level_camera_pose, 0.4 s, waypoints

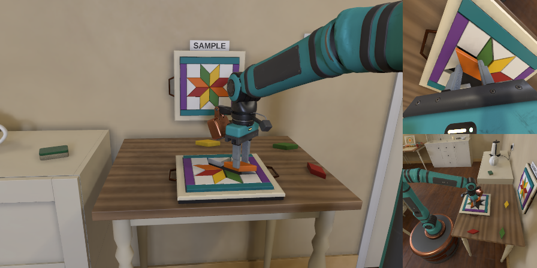R 123 358 827, 0 100 0, -63 0 -77, 37. Base. Camera 424, 0 31 95, 100 -1 0
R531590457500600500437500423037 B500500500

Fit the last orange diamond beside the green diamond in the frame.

R531592457500600500437500423027
